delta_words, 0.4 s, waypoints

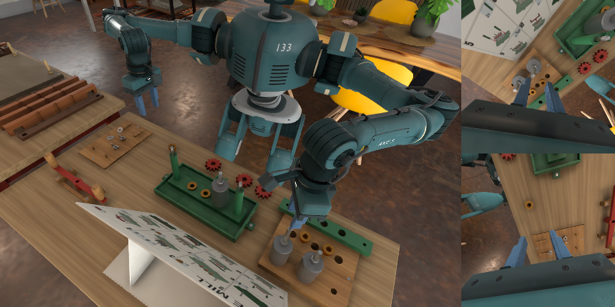R -241 487 671, 0 100 -1, -53 0 -85, 46. L 157 461 273, -1 100 0, 2 0 100, 30. Base. Camera 1475, 3 72 70, 100 -5 0

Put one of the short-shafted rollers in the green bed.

R right 0 L right 51 down 20 near 47 tipnear 1 cw 4 B500500500
